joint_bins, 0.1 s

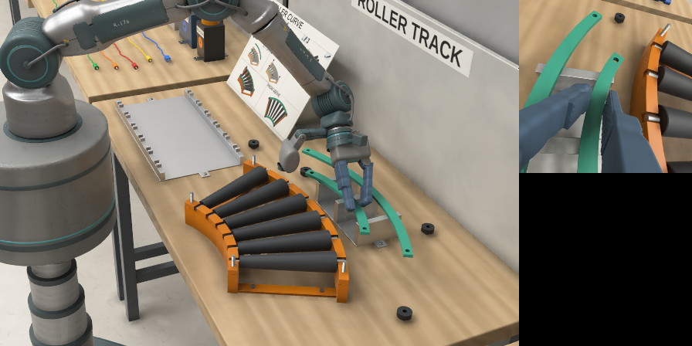R joints 35 65 74 -63 53 -54, 494 -544 925, -31 -65 -69, -90 43 0, 18. Torso joints 295. Base. Camera -552 -1433 1838, 56 64 -52, 77 -64 3

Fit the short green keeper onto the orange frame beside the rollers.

128 124 130 129 129 126 0 128 128 128 128
